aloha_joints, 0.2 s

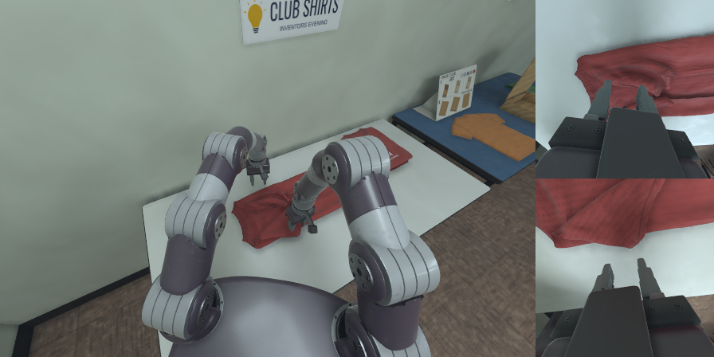R joints -23 32 21 106 2 20 -15, 395 -48 127, 0 1 -100, 59 -80 -1, 42. L joints -6 52 15 64 0 50 23, 571 136 146, -1 0 -100, 29 -96 0, 44. Torso joints 728. Base. Camera 20 12 839, 63 9 -77, 15 -99 0
[-0.105, 0.904, 0.259, 1.114, -0.003, 0.867, 0.399, 0.46, -0.394, 0.562, 0.367, 1.853, 0.029, 0.357, -0.268, 0.45, 0.728, 0.000, 0.000, 0.000]

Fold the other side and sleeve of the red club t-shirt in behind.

[-0.113, 0.915, 0.252, 1.101, 0.003, 0.878, 0.391, 0.46, -0.374, 0.562, 0.369, 1.853, 0.011, 0.355, -0.272, 0.45, 0.728, 0.000, 0.000, 0.000]
